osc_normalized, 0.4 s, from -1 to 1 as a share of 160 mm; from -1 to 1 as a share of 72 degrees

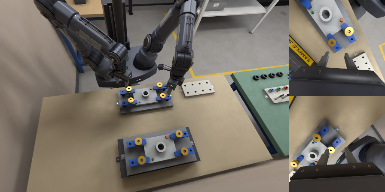R 302 -84 164, 0 0 -100, -75 -66 0, 50. L 422 169 163, 0 -1 -100, -68 73 -1, 50. Base. Camera 769 -155 833, -45 21 -87, 34 94 6

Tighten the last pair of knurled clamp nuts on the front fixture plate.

[-0.055, -0.354, 0.279, 0.000, 0.000, 0.000, 0.08, 0.052, 0.346, 0.281, 0.000, 0.000, 0.000, 0.08, 0.000, 0.000, 0.000]
